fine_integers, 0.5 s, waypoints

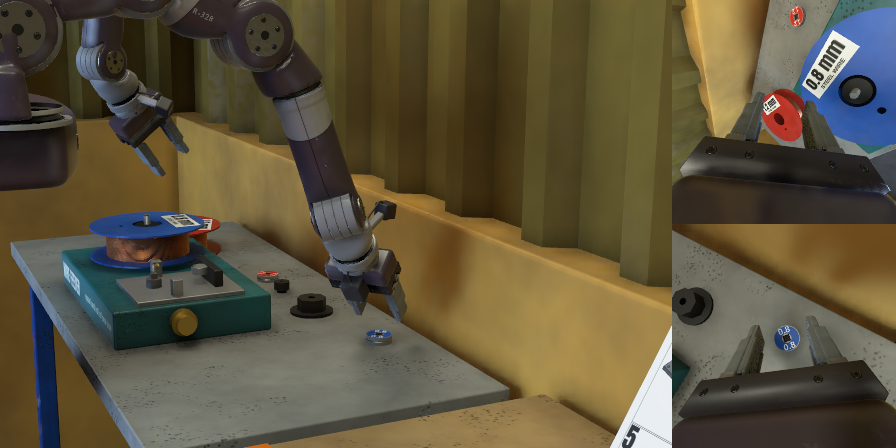R 591 -79 56, 50 41 -76, 64 -77 0, 56. L 389 359 234, 55 27 -79, -78 -16 -60, 50. Base. Camera -93 -1454 527, 40 89 -22, 91 -41 0
59054,-7923,5608,-25882,-9267,-9429,5600,38855,35904,23420,-19977,15374,-3833,4982,0,0,0

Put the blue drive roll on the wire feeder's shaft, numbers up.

59241,-7590,1784,-25882,-9262,-9435,5600,38927,35868,23420,-19975,15371,-3833,4982,6,-12,1
